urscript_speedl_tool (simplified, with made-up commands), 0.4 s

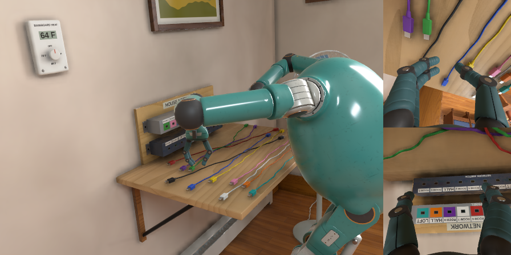R 138 425 1599, -61 64 46, -60 0 -80, 126, tips 0 -75 146, 12 74 147, -12 74 147. L -17 488 1212, -4 99 -10, 97 2 -26, 29, tips 0 24 146, 12 -22 147, -12 -22 147. Base. Camera 553, -2 27 96, 100 9 0

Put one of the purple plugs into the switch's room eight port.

right: speedl(in_tool([0.000, 0.000, 0.000, 0.00, 0.00, 0.00]), a=5)
right: rq_move(0)
right: set_thumb([0.000, 0.000, 0.000])
right: set_index([0.000, 0.000, 0.000])
right: set_middle([0.000, 0.000, 0.000])
left: speedl(in_tool([0.000, 0.000, 0.000, 0.00, 0.00, 0.00]), a=5)
left: rq_move(196)
left: set_thumb([0.000, 0.000, 0.000])
left: set_index([0.000, 0.000, 0.000])
left: set_middle([0.000, 0.000, 0.000])
set_base([0.017, 0.042, -0.120])
